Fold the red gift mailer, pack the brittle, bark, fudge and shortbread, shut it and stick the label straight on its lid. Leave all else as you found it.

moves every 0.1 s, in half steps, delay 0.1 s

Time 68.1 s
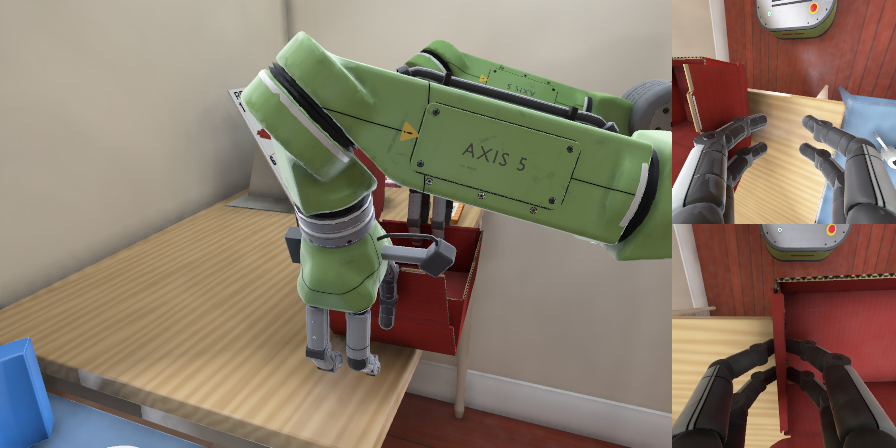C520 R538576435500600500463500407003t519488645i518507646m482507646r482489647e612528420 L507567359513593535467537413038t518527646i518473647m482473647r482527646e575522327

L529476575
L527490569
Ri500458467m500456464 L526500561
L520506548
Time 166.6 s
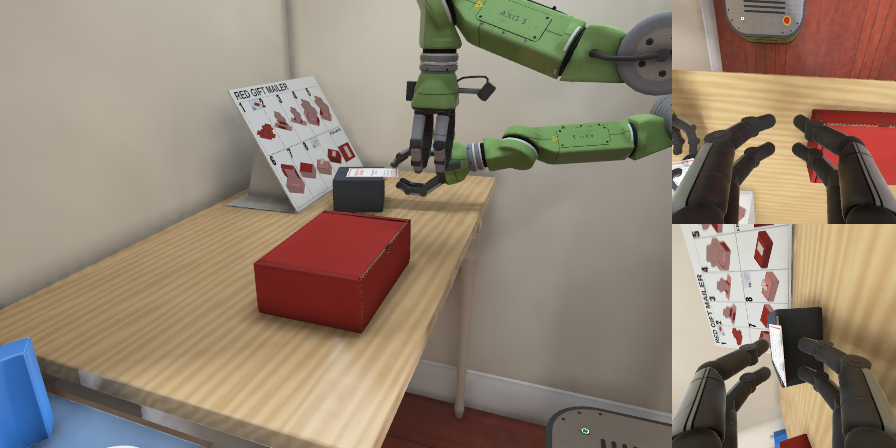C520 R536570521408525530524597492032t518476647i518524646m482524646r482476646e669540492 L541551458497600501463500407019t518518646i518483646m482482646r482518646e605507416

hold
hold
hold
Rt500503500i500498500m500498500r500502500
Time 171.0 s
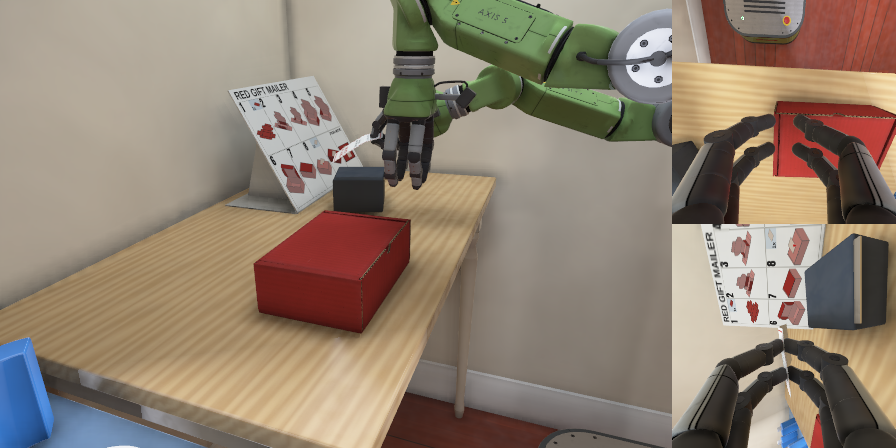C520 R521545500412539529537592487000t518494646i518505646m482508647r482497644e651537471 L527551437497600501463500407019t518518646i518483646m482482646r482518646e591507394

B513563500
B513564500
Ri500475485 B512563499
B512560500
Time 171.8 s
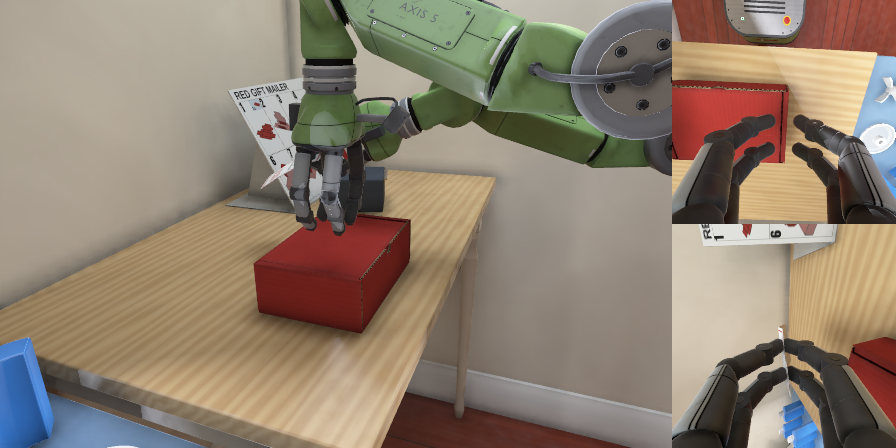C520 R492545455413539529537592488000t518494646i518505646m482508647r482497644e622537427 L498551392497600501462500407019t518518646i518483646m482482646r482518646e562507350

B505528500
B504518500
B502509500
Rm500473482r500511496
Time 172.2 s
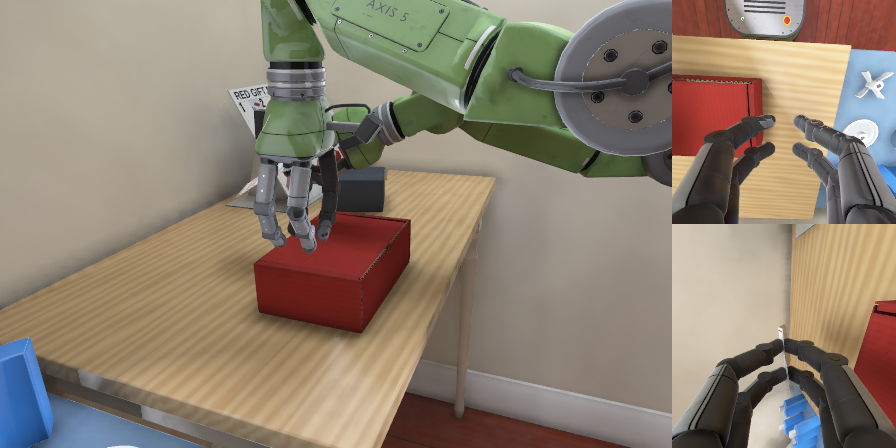C520 R485545445413539529537592488000t518494646i518505646m482508647r482497644e615537417 L491551382497600501462500407019t518518646i518483646m482482646r482518646e555507340

hold
hold
hold
hold
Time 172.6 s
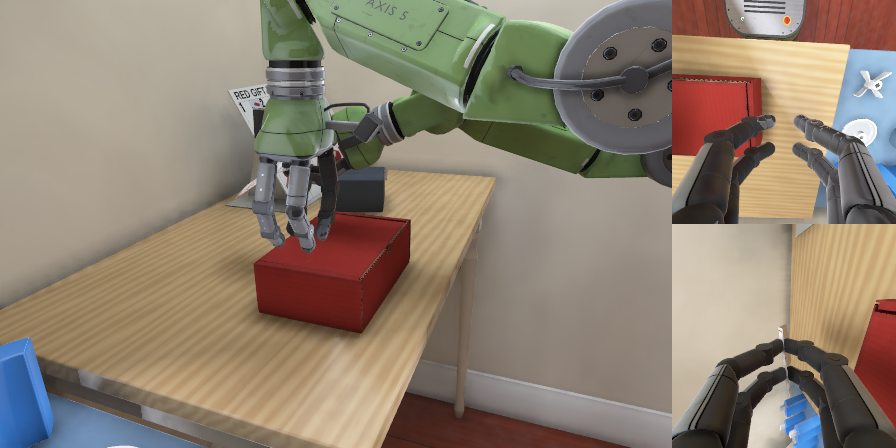C520 R485545445412539529537592487000t518494646i518505646m482507647r482497645e614537416 L491550382497600501462499407019t518518646i518483646m482482646r482518646e554507339

hold
hold
hold
R539500469499510498500
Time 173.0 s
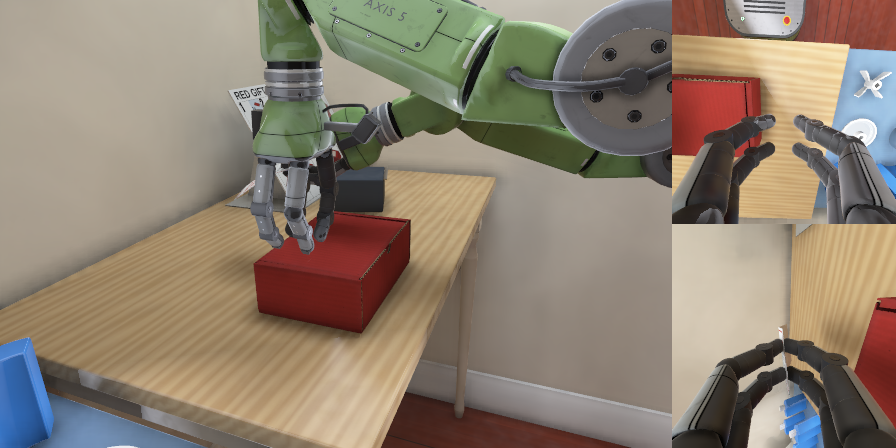C520 R484545445413539529537592487000t518494646i518505646m482507646r482497645e614537416 L490551382497600501462500407019t518518646i518483646m482482646r482518646e554507339

R576502438498518494500
R592500425498522494500
R590500425498524494500t500516491i500474484m500473482r500512495
R588502426498524494500
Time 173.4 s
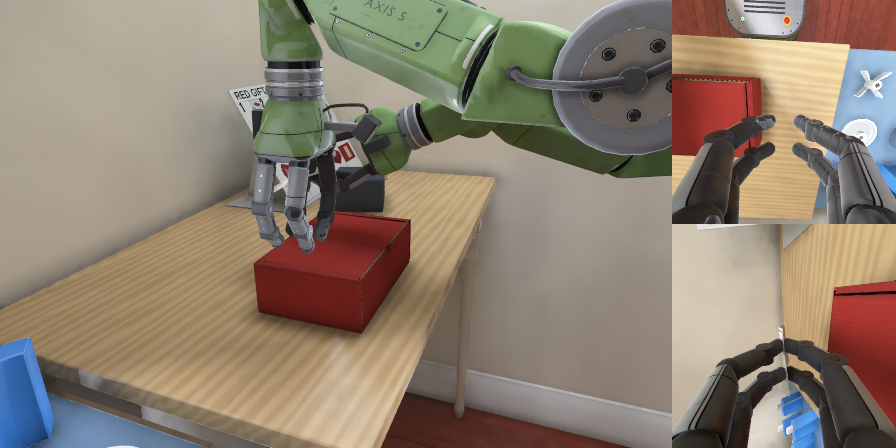C520 R497546435417542537538591482000t518494646i518505646m482507646r482496645e624536417 L491550382497600501462500407019t518518646i518483646m482482646r482518646e554507339

R581508434498522496500 L499500507
R555534455500516500500 L495506545
R526558478504508505500 L493512587
R506558493505504507500 L493514607
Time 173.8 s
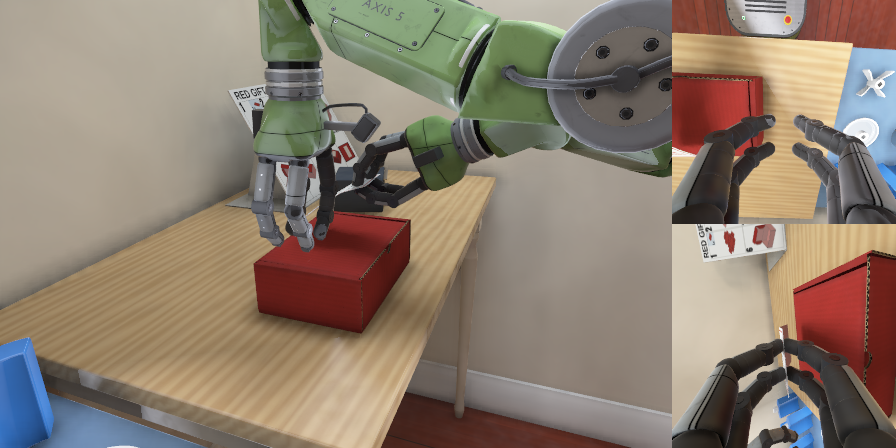C520 R513549422424544549536590476000t518494646i518505646m482507646r482496645e629535423 L490551386497600501462500407019t518518646i518483646m482482646r482518646e552507342

R500542500503500507500 L492514610
R500532500502498506500 L492514610
R502526499503500503500r500514494 L493514607
R501516497 L497516601
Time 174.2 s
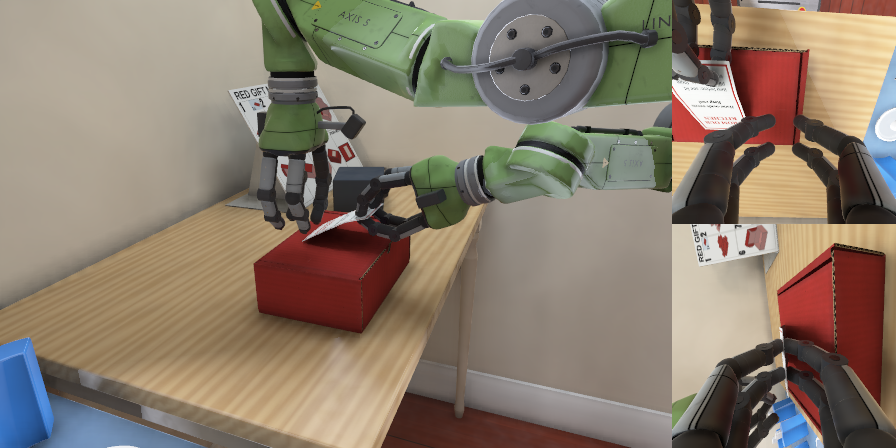C520 R513559421423538551532592478000t518494646i518505646m482506646r482496645e630536425 L488555409498600500462499407019t518518646i518483646m482482646r482518646e544504356

L499522591503502501500
R502498499500498500500 L508534570
R502498499 L515542546
L514538522
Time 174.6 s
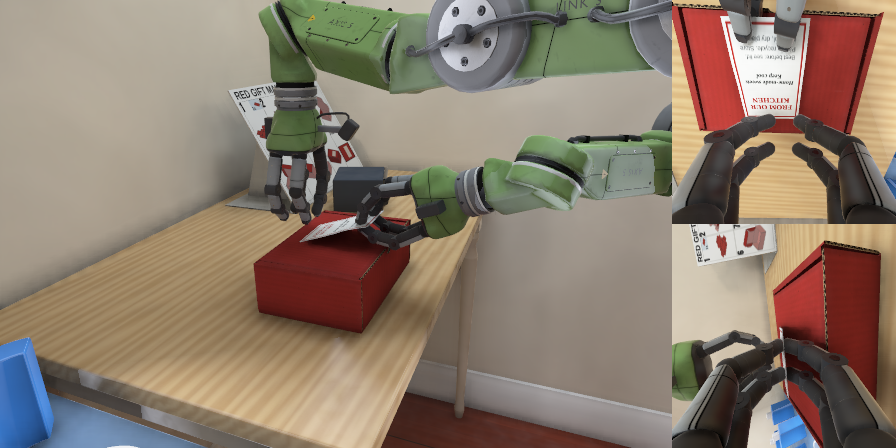C520 R513561421423538552531593479000t518494646i518505646m482506646r482496645e630536425 L487559427498600500462499408019t518518646i518483646m482482646r482518646e538500369

L509526505
L507518495
L508514492
L508512494
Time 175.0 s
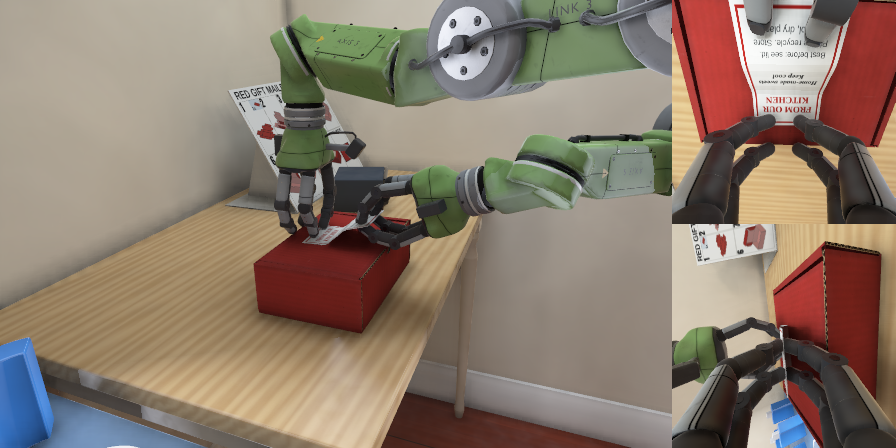C520 R513561421423538551531593479000t518494646i518505646m482506646r482496645e630536425 L489566431497600501462500408019t518517646i518483646m482482646r482518646e539502371

Li500499501
L505510496t500501501
Ri500473483 Lt500502501
Li500498501
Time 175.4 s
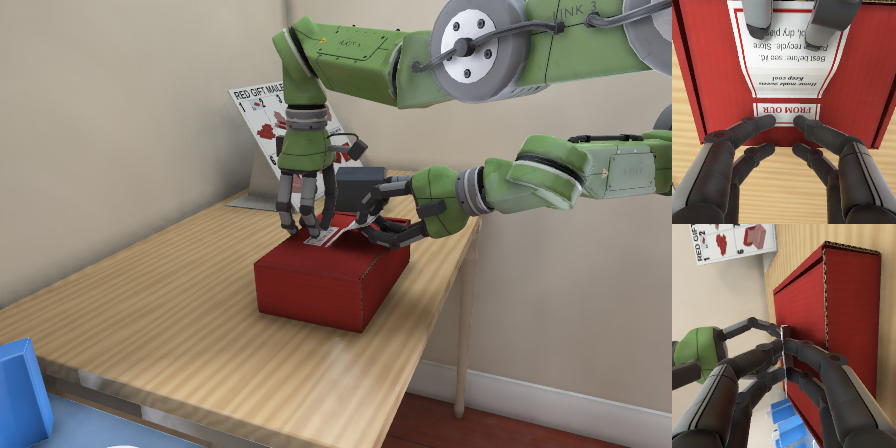C520 R513561421423538551531593479000t518494646i518504646m482506646r482496645e630536425 L490566431497600501462500408018t518517646i518483646m482482646r482518646e540502370

hold
R502498499497502499500t500510495i500483491m500483491r500509497
R500498500494502490500t500502500i500497499m500497499r500502500 Li500497502
R498500501489500483500t500499500i500501500m500501500r500499500
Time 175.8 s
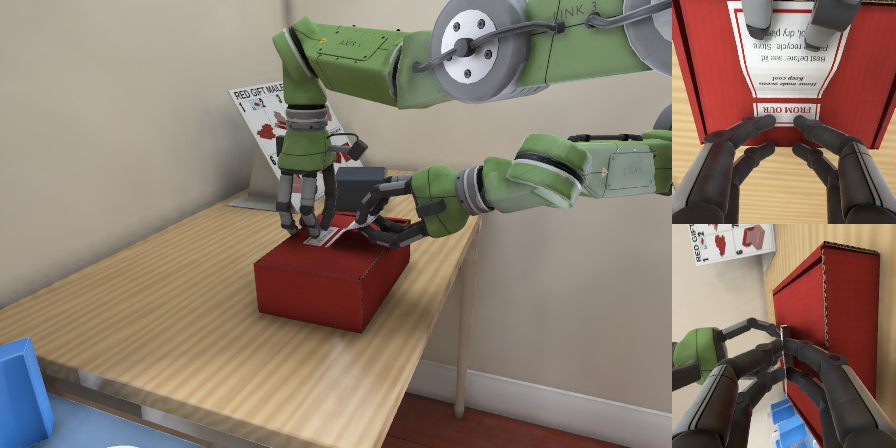C520 R513561421424539551533592478000t518494646i518504646m482507646r482495646e630536425 L490566431497600501462500408018t518517646i518483646m482482646r482518646e540502370

R498502501488498481500t500499500i500502500m500501500r500499500 Lt500503501
R498504501488500481500t500498499i500502499m500501499r500498499 Li500496502
R497502499487500479500t500497499i500502499m500502499r500498499 Lt501503501
R497502499488500481500t500492500i500509499m500507499r500491500 Li500495502
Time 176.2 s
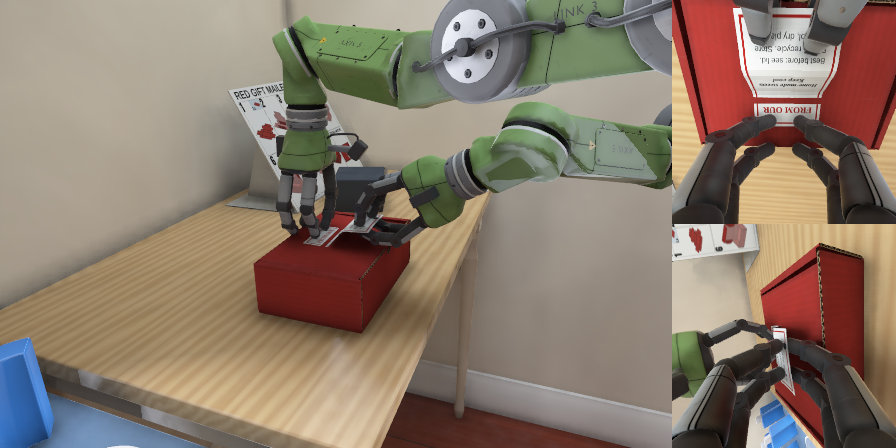C520 R513562421430554547545584470000t518492646i518508646m482509646r482493645e628536422 L490566431497600501462500408018t518518646i518484646m482482646r482518646e540502370

R498500501489500483500t500492501i500510500m500508500r500489501
R498500501489500485500t500495501i500511500m500506500 Li500494502
R497500499494500490500i500508501m500502501r500496501
hold
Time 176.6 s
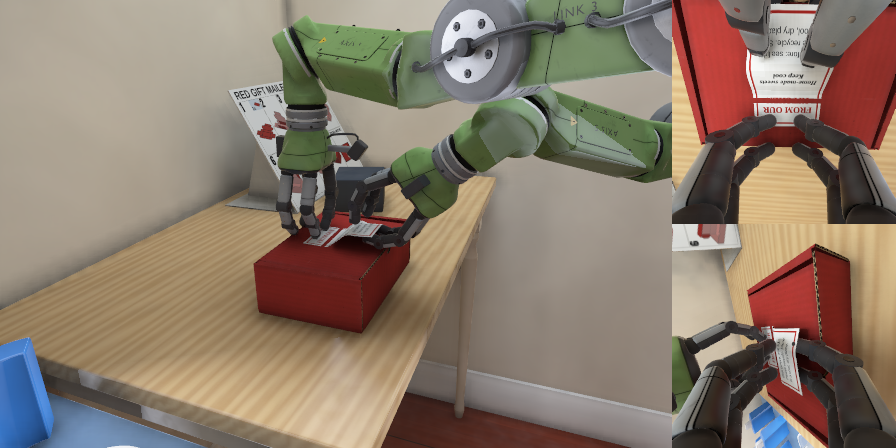C520 R513563421436565542554576464016t518484646i518516646m482516646r482484646e624536420 L490566431497600501462500408018t519518646i518484646m482482646r482518646e540502370

R502500499499500498500 Li500493502
Ri500500501r500501500
hold
Ri500498500
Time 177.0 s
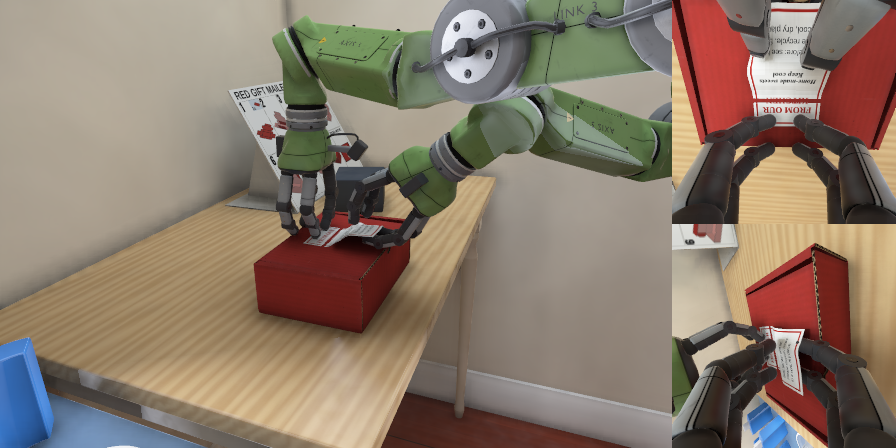C520 R513563421438567541556574463020t518484646i518520647m482516647r482484646e623536419 L490566431497600501462500408018t519518646i518483646m482482646r482518646e540502370

Ri500497500 Lt500503502i500493503
R502500499499500498500i500497500 Li500492503
R504500498498500496500i500497500 Lt499503502
R504498498497500497500
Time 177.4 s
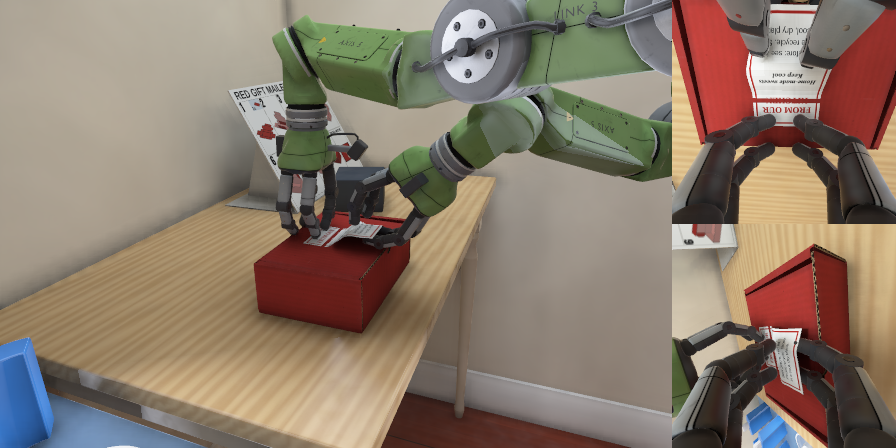C520 R513563421439568541556574463018t518484646i518518647m482516647r482484646e623536419 L490566431497600501462500408018t519517647i518483647m482482646r482518646e540502370

R504498498497500497500i500498500 Lt499504501
R503498497498500496500
R503500497498500496500 Lt500504501i500492502
Ri500499499
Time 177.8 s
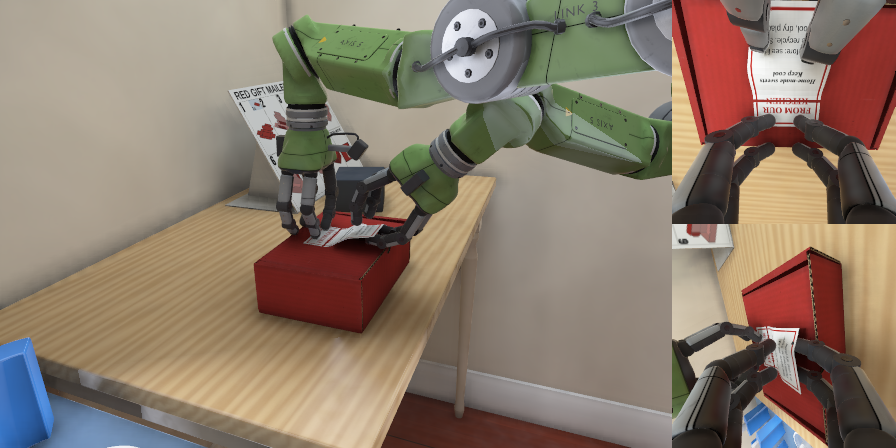C520 R514563421440570539558572461016t518484646i518516647m482516647r482484646e623535419 L490566431497600501462500408019t518518647i518483647m482482646r482518646e540502370

R504498498 Lt500504501
R506498498
R506500498
R507500497i500501500
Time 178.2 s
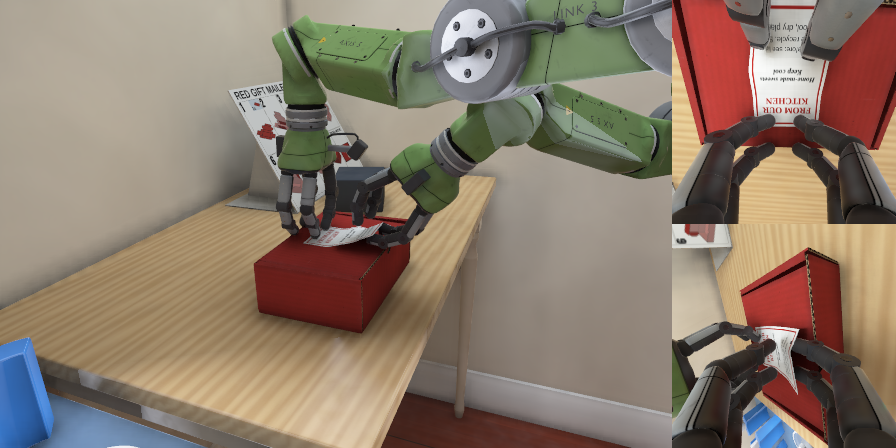C520 R514563421441570539558571461015t518484646i518515646m482516647r482484646e623535419 L490566431498600501462500408019t518518647i518482646m482482646r482518646e540502370

R511498495
R515498494i500502500
R518498492499502498500
R522498491 Li500493502
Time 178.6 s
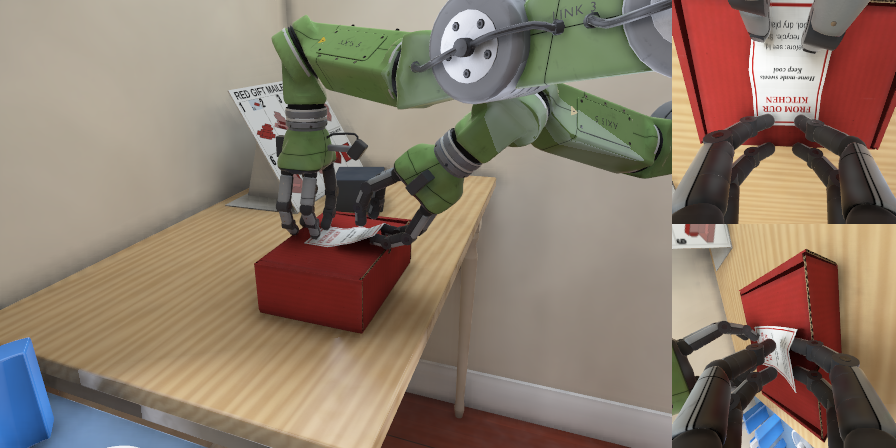C520 R516563420440570539558571461014t518484646i518514647m482516647r482484646e624535420 L490566431498600501462500408022t518519647i518481647m482482646r482518646e540502370

R526496489500502500500i500503500 Lt500502501i500494502
R531492487501500502500 Li500495502
R528492488503500503500i500501500 Li500496502
R513496495 Lt500501500i500497502
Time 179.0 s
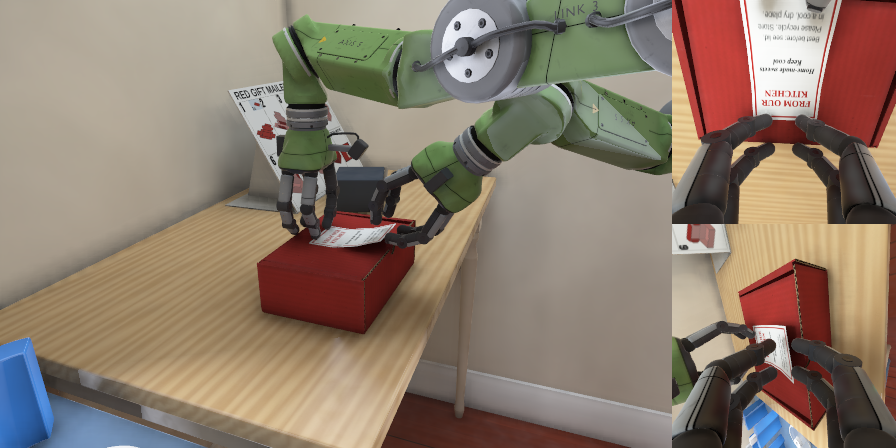C520 R521562418440570539558571461017t518484646i518517647m482516647r482484646e628534422 L490566431498600501462500408025t518520647i518479647m482482646r482518646e540502370

Ri500499500
R499500498 Lt500500501i500498502
Lt500499500i500498501
Lt500495499i500506499m500505499r500495499
Lt500491497i500512496m500511497r500489497
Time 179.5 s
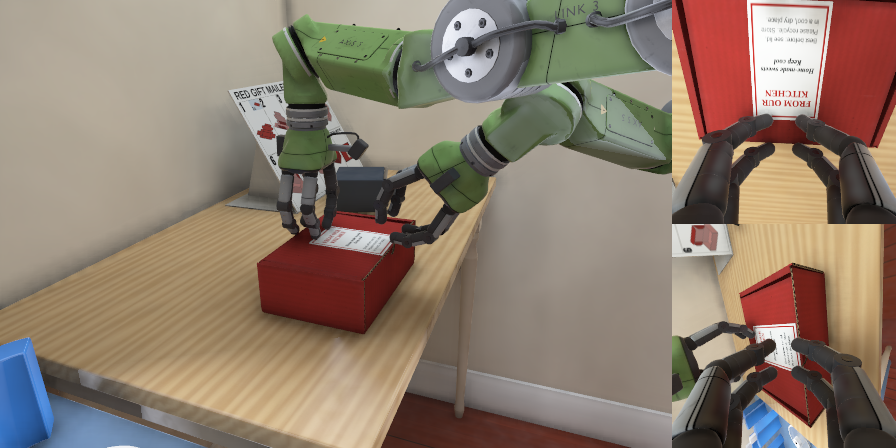C520 R522561417440569540557572462016t518484646i518516647m482516647r482484646e628534423 L490566431498600501462500408024t518520647i518479647m482482646r482518646e540502370

Lt500492497m500509497r500491497
Lt500497499i500508498m500504499r500496499
R499500498 Lt500505502i500495502m500492502r500508502
L504506498501500502500t500507503i500492503
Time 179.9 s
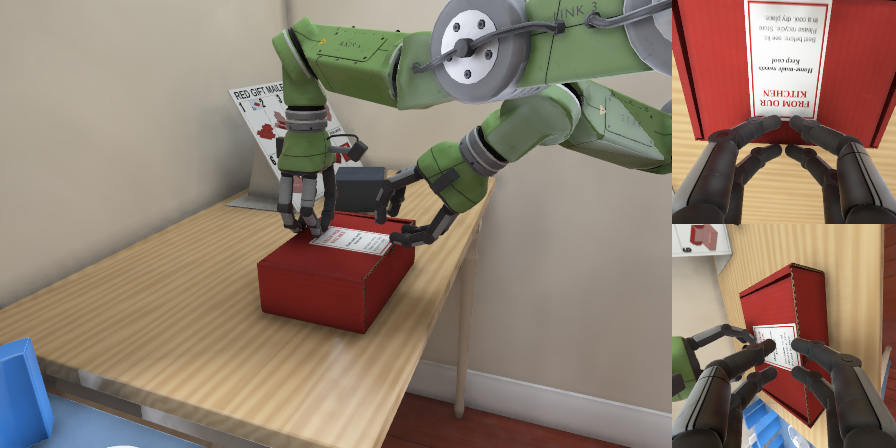C520 R522562417440569540557572461016t518484646i518516647m482516647r482484646e628534423 L490567431498600501462500408008t519513644i518489644m482491644r482509644e540502370

Lt500508503m500493502
Lt500508503i500493502m500495502r500505502
Lr500504501
R503498501 Lt500508502i500493502r500504501
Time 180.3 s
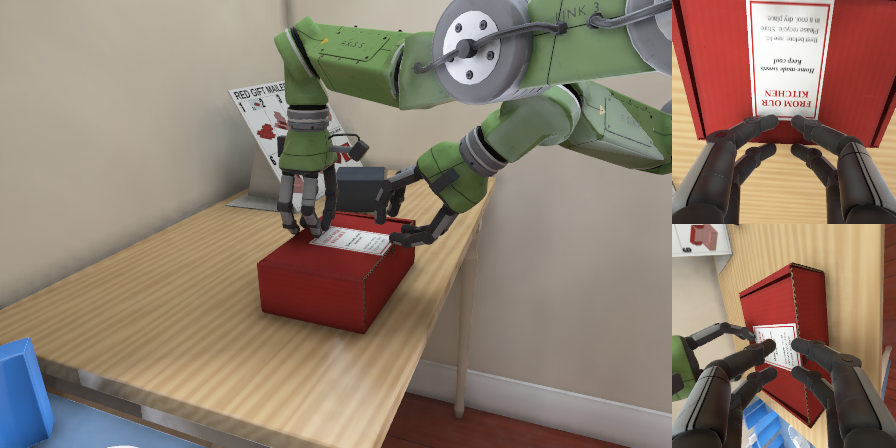C520 R522562418440569540557572461016t518484646i518516647m482516647r482484646e628534423 L490567431497600501462500408014t519515645i518486645m482484646r482516646e540503370

R522486532500502500500 L500502496t500508502i500494502m500497501
R547470576 L502494495m500497501r500503501
R542462606497504497500 L518488490500502500500t500505502i500495502m500497501r500500501
R521462617495504493500 L538484486500504500500t500500501i500498501m500501500r500499500
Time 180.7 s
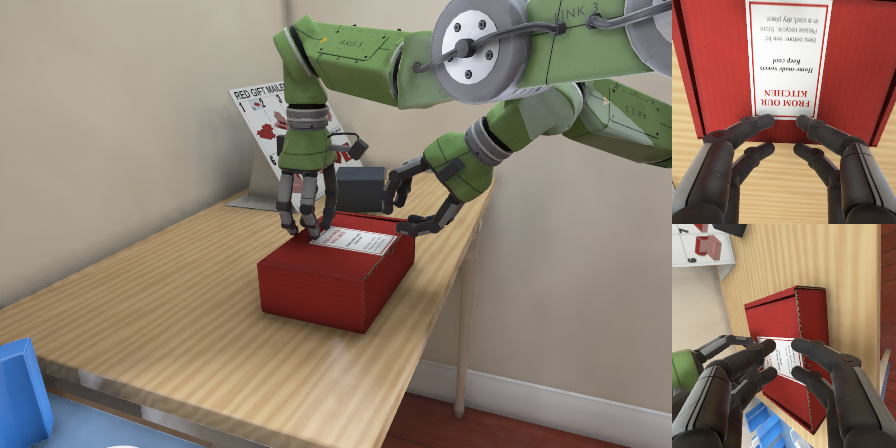C520 R527559425440569540557572461016t518484646i518516647m482516647r482484646e636532423 L490566431497600501462500408026t519522647i518480647m482481647r482520647e540502370

R498464618494502490500 L543494484t500496499i500502499r500498499
R480466619493500488500 L538506482t500495499i500504499
R469466623492500486500 L524516485
R469468623492502486500 L512520493t500498499
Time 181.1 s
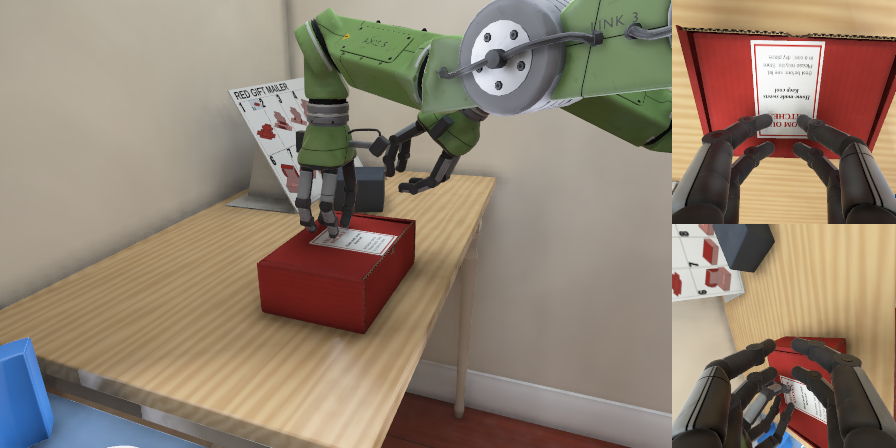C520 R528552451446576536562565456016t518484646i518516647m482516647r482484646e632532412 L498565428497600501460500408024t519520647i518480647m482482647r482518646e546505365

R481478584496502491500 L509516496e507514495
R493490535 L513512495e508514494
R502496504 L523512488e512514488
R503496497500500500500 L532510482t500499500
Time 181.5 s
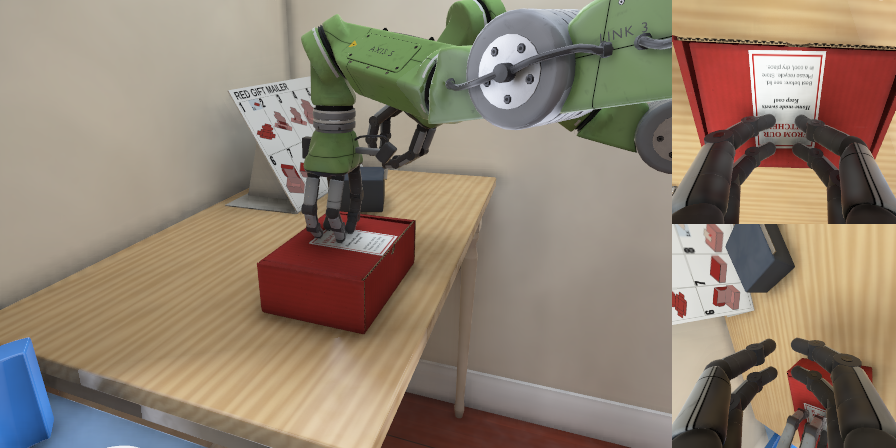C520 R524548469451581533566559453016t518484646i518516647m482516647r482484646e615532415 L500567427497600501460500408019t518519646i518483646m482483646r482518646e547507364

L535510481i500498501m500498501
L535512481r500500501
L535512481t500500501i500497501m500497501
L536512483
